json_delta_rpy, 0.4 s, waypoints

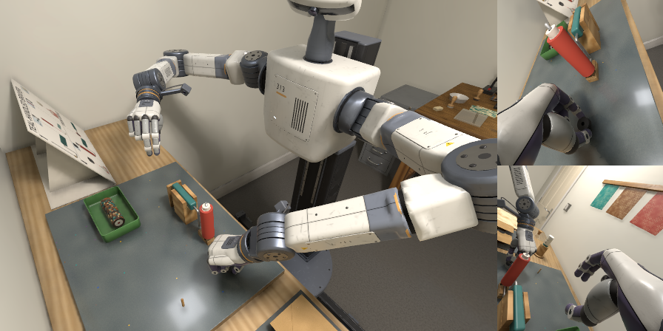R 502 -121 229, 29 50 -82, 41 71 57, 46, tips 15 16 125, 24 77 126, 7 77 126, -10 40 66, -22 39 59. L 483 170 42, 0 0 -100, -42 91 0, 8, tips 16 -31 124, 16 -63 125, 7 -44 66, -10 -40 59, -21 -40 53. Base. Camera 705 472 647, -52 -59 -62, -77 64 4

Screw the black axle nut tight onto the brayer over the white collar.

{"right": {"position": {"x": -0.8, "y": 0.2, "z": 0.2}, "thumb": {"thumb_x": 0.1, "thumb_y": -0.2, "thumb_z": -0.1}, "index": {"index_x": 0.0, "index_y": -0.1, "index_z": 0.0}, "ring": {"ring_x": 0.0, "ring_y": 0.0, "ring_z": -0.5}, "little": {"little_x": 0.7, "little_y": 0.0, "little_z": -1.8}}, "left": {"position": {"x": 0.0, "y": 0.0, "z": 80.0}, "rotation": {"roll": 0.0, "pitch": 0.0, "yaw": 0.2}, "grip": 0.00, "thumb": {"thumb_x": 0.9, "thumb_y": -11.6, "thumb_z": -3.1}, "index": {"index_x": 1.4, "index_y": 11.1, "index_z": -4.1}, "middle": {"middle_x": 0.0, "middle_y": -1.1, "middle_z": -3.5}, "ring": {"ring_x": -0.1, "ring_y": -0.6, "ring_z": -0.8}, "little": {"little_x": -0.2, "little_y": -1.6, "little_z": -1.9}}, "base": {"forward": 0.0, "left": -0.9, "turn_left": 0.0}}
